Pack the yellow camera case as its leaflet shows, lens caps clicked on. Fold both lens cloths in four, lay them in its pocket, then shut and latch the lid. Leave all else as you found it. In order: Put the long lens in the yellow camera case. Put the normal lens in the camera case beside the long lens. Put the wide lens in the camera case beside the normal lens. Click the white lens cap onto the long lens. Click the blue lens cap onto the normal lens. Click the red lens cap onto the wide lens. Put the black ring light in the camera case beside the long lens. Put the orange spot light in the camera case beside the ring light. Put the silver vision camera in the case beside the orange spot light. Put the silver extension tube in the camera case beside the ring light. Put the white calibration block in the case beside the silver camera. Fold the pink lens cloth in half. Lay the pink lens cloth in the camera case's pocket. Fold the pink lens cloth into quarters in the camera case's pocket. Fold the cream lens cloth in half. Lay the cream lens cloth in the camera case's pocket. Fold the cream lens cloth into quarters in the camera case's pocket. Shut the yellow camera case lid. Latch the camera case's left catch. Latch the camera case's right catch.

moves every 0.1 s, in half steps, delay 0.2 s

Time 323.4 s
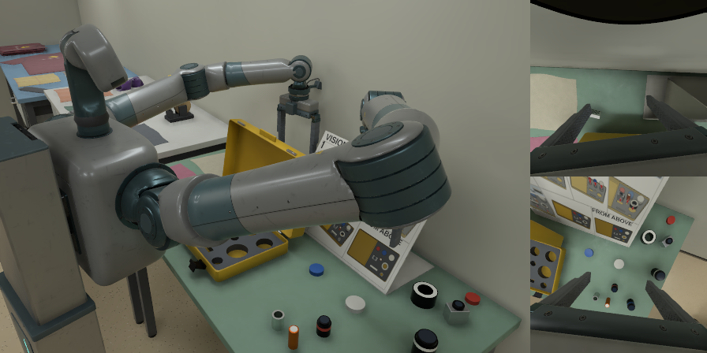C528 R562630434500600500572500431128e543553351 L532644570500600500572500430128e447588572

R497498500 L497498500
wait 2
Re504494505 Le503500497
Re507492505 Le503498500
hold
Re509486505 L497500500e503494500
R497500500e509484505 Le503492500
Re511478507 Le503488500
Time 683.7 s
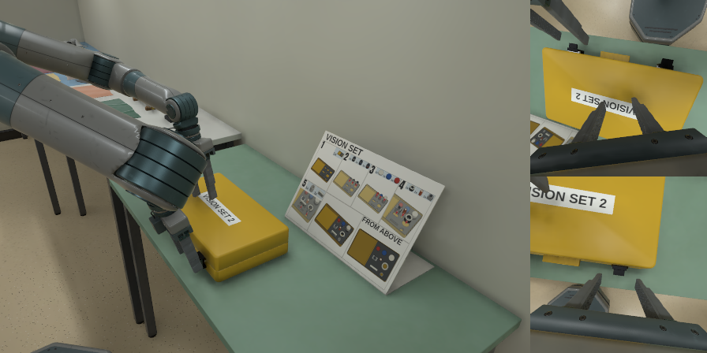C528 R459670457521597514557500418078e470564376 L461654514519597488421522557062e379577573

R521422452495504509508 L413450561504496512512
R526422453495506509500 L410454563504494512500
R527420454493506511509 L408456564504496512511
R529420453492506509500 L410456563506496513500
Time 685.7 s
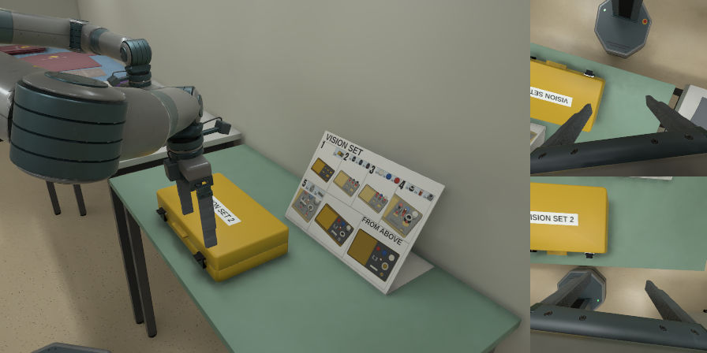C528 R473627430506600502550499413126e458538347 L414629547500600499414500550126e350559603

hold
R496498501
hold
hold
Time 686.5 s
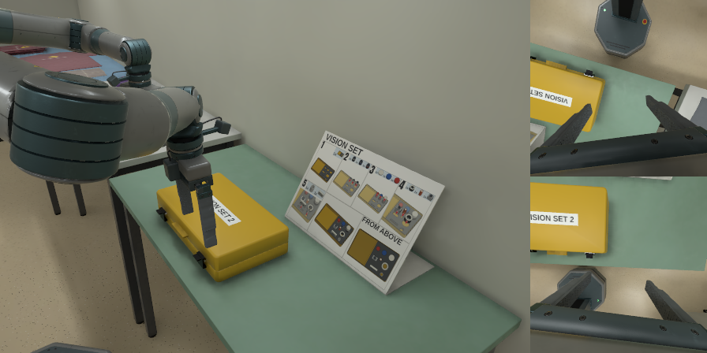C528 R473627431506600502550499413126e458538347 L414629547500600499414500550126e350559603

done
